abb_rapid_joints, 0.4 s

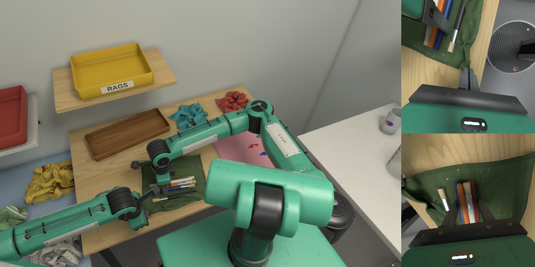R joints 87 10 -96 101 85 -84 11, 482 72 18, 1 1 -100, 99 -16 1, 51. L joints 89 60 -100 144 71 -69 -4, 380 172 34, 17 -24 -96, -98 0 -18, 2. Torso joints 626. Base. Camera -68 157 921, 61 -27 -74, -39 -92 1
T_ROB_R: MoveAbsJ [87.0,10.2,-95.6,101.5,85.1,-83.8,11.2], vmax, fine, tool0;
T_ROB_R: g_MoveTo 50.8;
T_ROB_L: MoveAbsJ [88.7,59.7,-100.4,144.2,70.6,-69.2,-4.2], vmax, fine, tool0;
T_ROB_L: g_MoveTo 2.2;
Set_torso [626.4];
Set_base [0.0,0.0,0.0];

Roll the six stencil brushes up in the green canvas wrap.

T_ROB_R: MoveAbsJ [87.7,10.2,-94.8,101.6,85.9,-84.5,11.2], vmax, fine, tool0;
T_ROB_L: g_MoveTo 3.0;
